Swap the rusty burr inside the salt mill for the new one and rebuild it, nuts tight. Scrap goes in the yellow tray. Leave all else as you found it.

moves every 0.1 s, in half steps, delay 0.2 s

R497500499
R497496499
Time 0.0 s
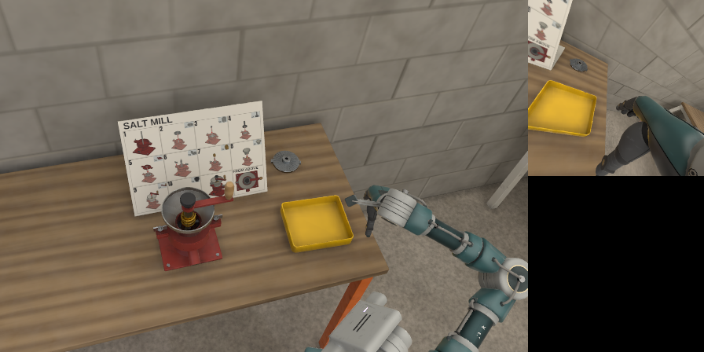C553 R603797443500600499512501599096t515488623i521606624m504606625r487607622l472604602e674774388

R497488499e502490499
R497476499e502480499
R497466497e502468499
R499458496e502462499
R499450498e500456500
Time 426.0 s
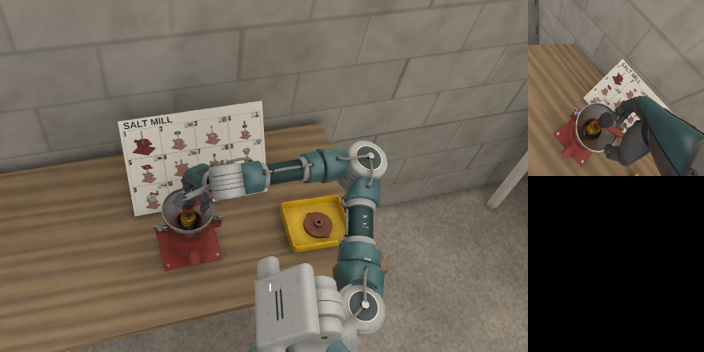C553 R491773429500600500442500581054t514512624i524581625m506582625r490541560l478539555e587734434

R548466432498462501500t501495500r500500502
R547466435498464501500r500500502l500500502
R543470441499466498500l500500502
R532476453499472498500
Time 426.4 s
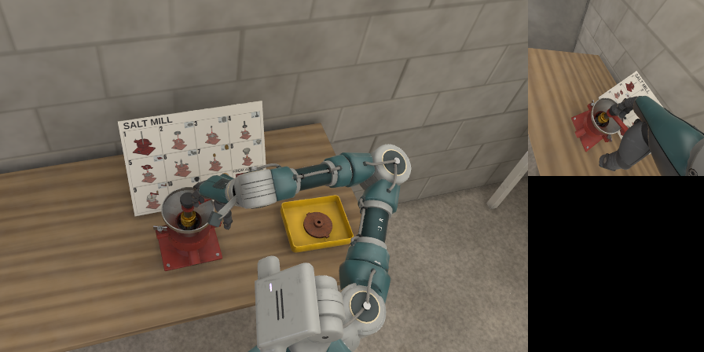C553 R500767417499600500423499564079t515499624i524594625m506594625r490540565l479539557e596733431

R520484467499482498500l500500502
R509492482498490501500
hold
hold
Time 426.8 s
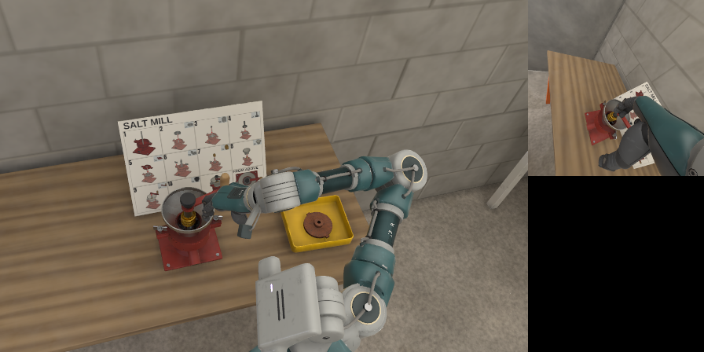C553 R508762408500600500412500547080t515499624i524594625m506594625r490540566l478539559e604733429

hold
hold
hold
hold
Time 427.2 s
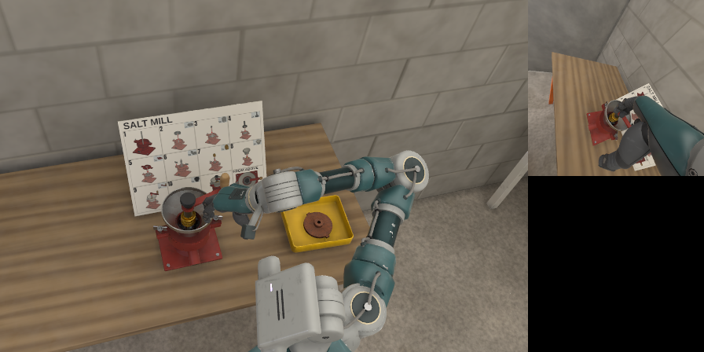C553 R507762407499600499411500546080t515499624i524594625m506594625r490540566l478539560e604733429

hold
hold
hold
hold
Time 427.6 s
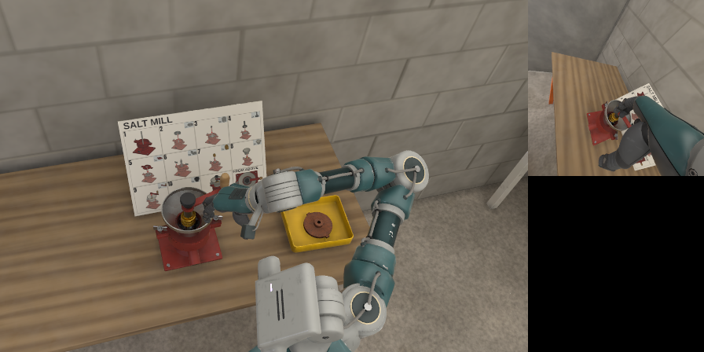C553 R508762407500600499412500547080t515499624i524594625m506594625r490540566l478539560e604733429

hold
hold
hold
hold
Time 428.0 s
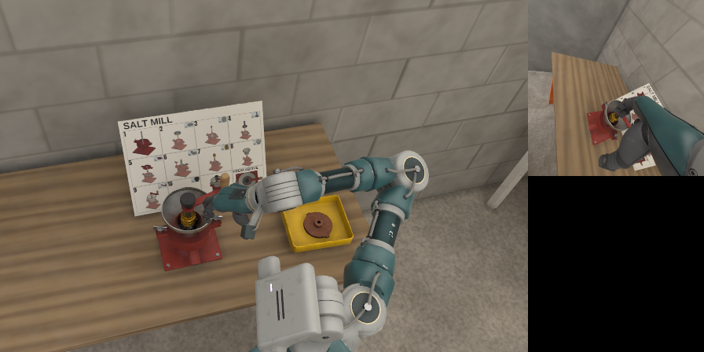C553 R507762407500600499412500547080t515499624i524594625m506594625r490540566l478539560e604733429

done
